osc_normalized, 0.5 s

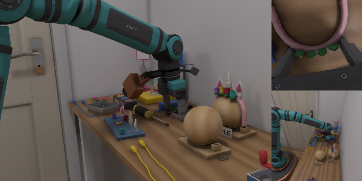R 757 166 16, 8 -1 -100, -11 -99 0, 84. Base. Camera 130 -716 352, 47 85 -23, 87 -49 -6

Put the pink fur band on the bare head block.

[-0.236, 0.030, 0.251, 0.148, 0.026, -0.389, -0.35, 0.000, 0.000, 0.000]
